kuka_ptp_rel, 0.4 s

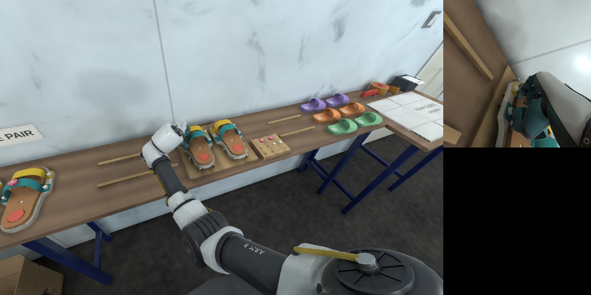R joints 43 -12 64 -45 -60 9, 677 -216 36, 10 -49 -87, 98 -8 16, 8, tips 15 31 103, 17 65 108, 7 44 74, -10 40 66, -22 39 60. Torso joints 272. Base. Head -30 40. Camera 109 -42 583, 60 -38 -70, -49 -87 5

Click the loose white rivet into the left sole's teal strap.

PTP_REL {A1 -0.21, A2 0.40, A3 -0.91, A4 -0.06, A5 0.95, A6 0.75}
GRIP(12.0)
SET_thumb({thumb_x 3.4, thumb_y -2.3, thumb_z 2.5})
